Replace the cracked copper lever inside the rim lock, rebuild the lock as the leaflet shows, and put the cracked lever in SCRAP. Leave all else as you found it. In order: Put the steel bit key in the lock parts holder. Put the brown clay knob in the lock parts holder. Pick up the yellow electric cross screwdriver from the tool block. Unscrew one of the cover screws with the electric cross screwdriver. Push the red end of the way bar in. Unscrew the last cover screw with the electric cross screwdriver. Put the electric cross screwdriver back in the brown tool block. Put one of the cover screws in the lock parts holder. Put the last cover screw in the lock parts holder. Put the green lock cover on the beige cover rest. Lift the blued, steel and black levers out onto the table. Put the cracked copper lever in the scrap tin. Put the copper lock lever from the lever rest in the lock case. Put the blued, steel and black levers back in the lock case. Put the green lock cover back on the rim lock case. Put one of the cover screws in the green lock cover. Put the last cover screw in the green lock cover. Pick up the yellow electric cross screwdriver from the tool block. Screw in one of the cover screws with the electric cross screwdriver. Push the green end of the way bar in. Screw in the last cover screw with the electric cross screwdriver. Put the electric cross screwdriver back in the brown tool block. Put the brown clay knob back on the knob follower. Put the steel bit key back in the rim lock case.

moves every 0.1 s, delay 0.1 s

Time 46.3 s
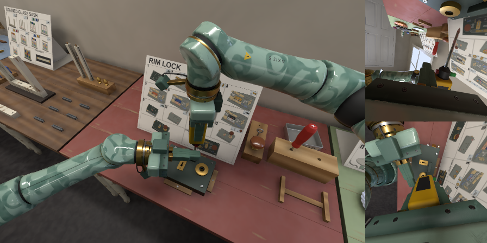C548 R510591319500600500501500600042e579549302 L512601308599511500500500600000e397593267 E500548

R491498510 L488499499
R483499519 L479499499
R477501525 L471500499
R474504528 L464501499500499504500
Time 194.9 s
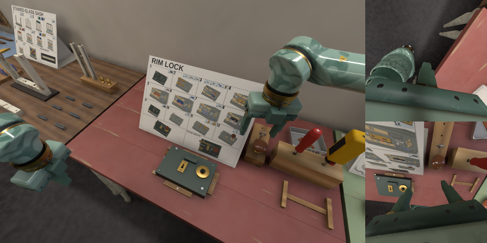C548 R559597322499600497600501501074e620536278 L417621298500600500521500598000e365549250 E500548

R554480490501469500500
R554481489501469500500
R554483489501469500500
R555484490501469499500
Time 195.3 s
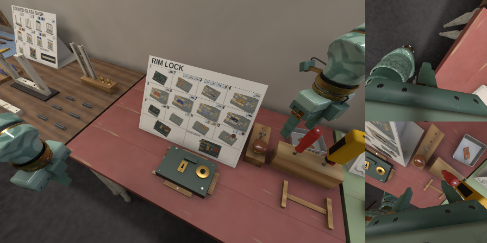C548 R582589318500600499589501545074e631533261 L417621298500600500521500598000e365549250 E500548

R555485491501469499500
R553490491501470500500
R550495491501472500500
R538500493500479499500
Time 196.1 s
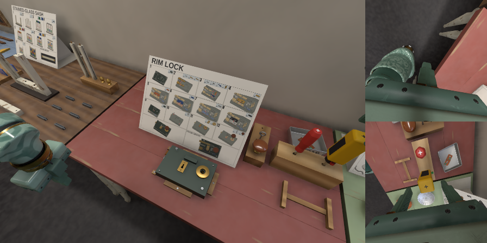C548 R613584312499600500546500589074e637535243 L417621298500600500521500598000e365549250 E500548

R500500500500500499500
hold
hold
hold
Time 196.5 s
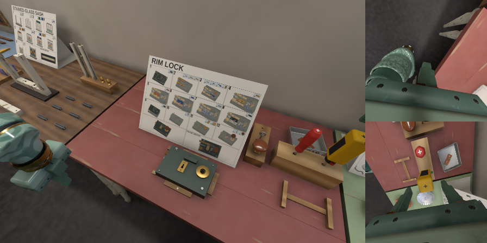C548 R613584312500600500546500589074e637535243 L417621298500600500521500598000e365549250 E500548

R500506499
R500513499
R501521499
R501526499
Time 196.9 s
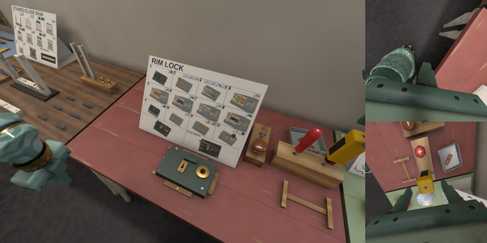C548 R613588312500600500546500589074e637536243 L417621298500600500521500598000e365549250 E500548

R501529499501500499500
R501529500
R501527500
R500523499
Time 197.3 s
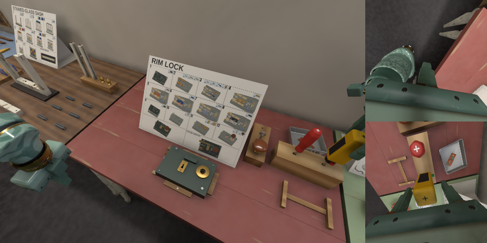C548 R614600312501600501546499589074e637539243 L417621298500600500521500598000e365549250 E500548

R500515499
R500507499
R500502500
hold
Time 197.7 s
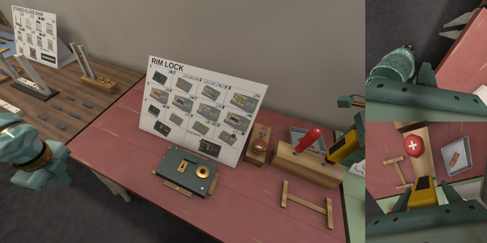C548 R614606312501600501546499589074e637539243 L417621298500600500521500598000e365549250 E500548

R500500500
R500500500500500500460
R500500500500501500460
R500499499500500500460
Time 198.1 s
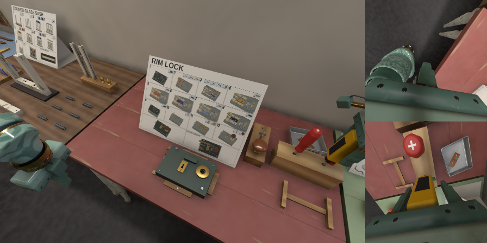C548 R614607312500600501546499589042e637539243 L417621298500600500521500598000e365549250 E500548

R500499499500500499460
hold
R500499500500500500500
hold
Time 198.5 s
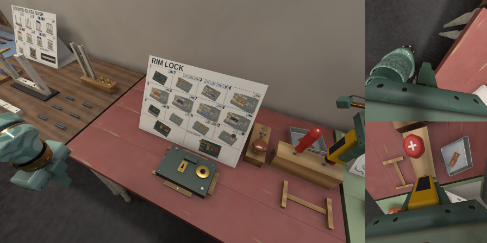C548 R614606312501600501546499589042e637539243 L417621298500600500521500598000e365549250 E500548

hold
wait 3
R500494499
R500487499
R500477499
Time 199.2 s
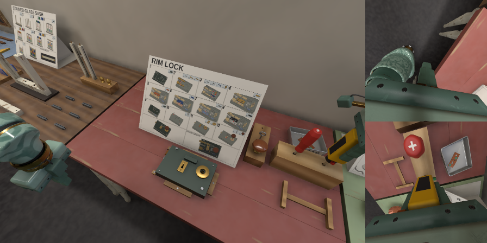C548 R614604312501600501546499589042e637539243 L417621298500600500521500598000e365549250 E500548

R500468499
R499463499
R498463498
R493465498500499500500
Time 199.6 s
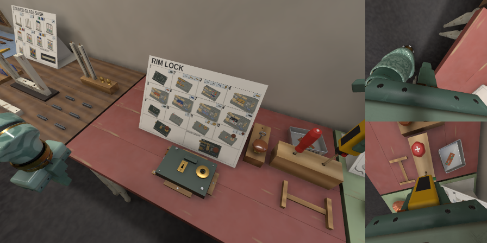C548 R614592312501600501546499589042e637538242 L417621298500600500521500598000e365549250 E500548

R486468497500498500500e499490504 L501499500
R471475495500496500500e498489508 L508497500499499496500e500498501
R458482493500494500500e496489513 L518494501498499492500e501501505
R450491491499493500500 L533489503497498485500e502505507
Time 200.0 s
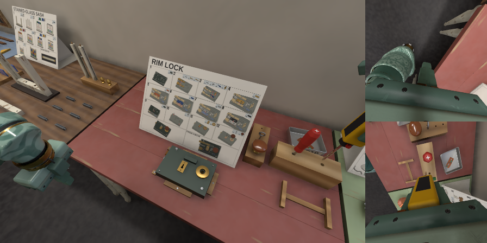C548 R602580310501600502542498591042e636534246 L421620298506600498521500598000e365549252 E500548

R446495492499492500500 L547484506497497479500
R445500491499492501500 L555483506496496475500
R444503490499492501500 L559483506496496473500
R444504490500492501500 L560483506496496472500
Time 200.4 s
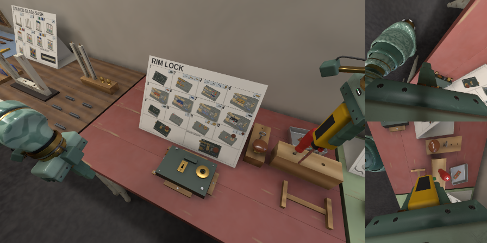C548 R579580306501600500531499595042e632529257 L443613300538592494516500599000e368552256 E500548

R444505491500492501500 L561483507496496471500
R443506490500492501500 L561485507497496471500
R444506490500492501500 L561486507498496471500
R444507491500492501500 L560487508498496471500
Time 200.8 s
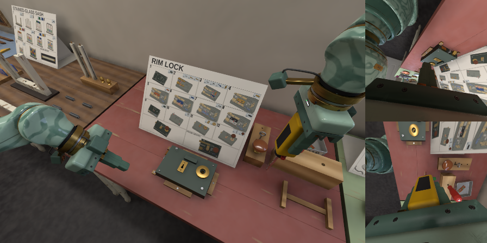C548 R556583303501600501520499598042e622527273 L469606303572569492511500599000e373562262 E500548

R444508491499492500500 L560488508498495471500
R444509491499493500500 L559491508498495471500e525540509
R444510491500493501500 L558492508499495471500e531546506
R447511491500492501500e453503532 L556494507500496473500e536548502
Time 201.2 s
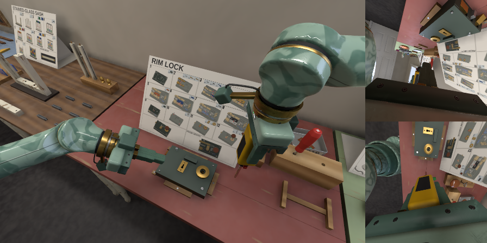C548 R532587299501600500509500600042e604528291 L494602307594534495505501600000e384578267 E500548

R451511492500493501500e455504526 L552496506500496477500e539546500
R462509494500495501500e465505518 L545497504500497485500e536534502
R475506496500497501500e477505511 L537498501501498492500
R488502498e490504505 L526499500
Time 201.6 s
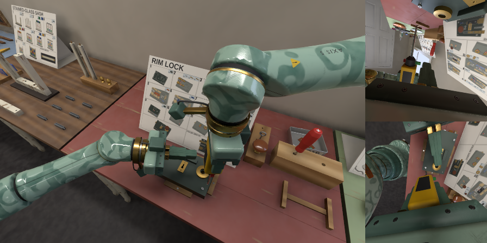C548 R517591297501600500501500600042e591529298 L512601309599512498502501600000e396591268 E500548

Re498500501 L516500499500499499500
L507500500
hold
hold
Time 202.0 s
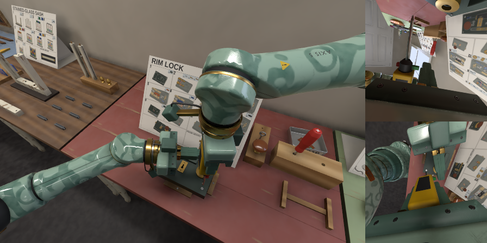C548 R515591296500600500501500600042e588529300 L517601309599510499501500600000e402594270 E500548

L500499499
hold
hold
hold
L500498498
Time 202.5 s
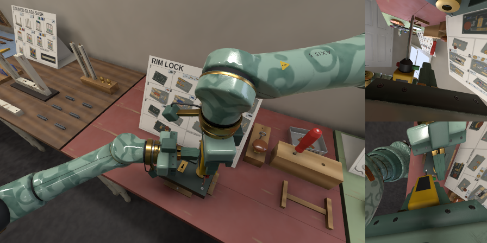C548 R515591296500600500501500600042e588529300 L518601308599510499501500600000e402594270 E500548

L500497496
L500498493
L500499491
L500499492
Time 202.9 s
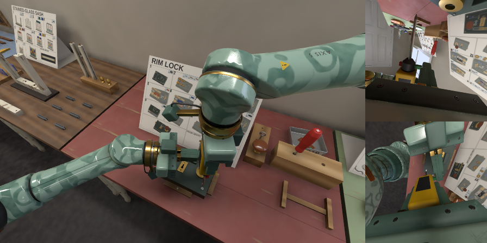C548 R515591296500600500501500600042e588529300 L517600306599510500500500600000e400593269 E500548

hold
L500499500
L500500504
L500500506
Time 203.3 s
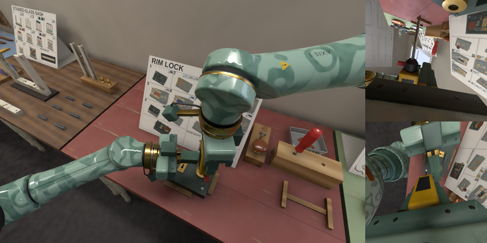C548 R515591296500600500501500600042e588529300 L517600306599510499501500600000e400593269 E500548

L500500507
L500499505
hold
hold
